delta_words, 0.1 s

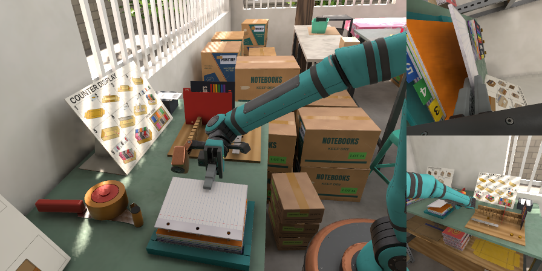R -12 460 523, -22 19 -96, -4 -98 -19, 4. Base. Camera 1369, -3 51 86, 100 5 0

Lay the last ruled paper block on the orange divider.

R down 10 away 1 tipaway 0 close 4 B500500500
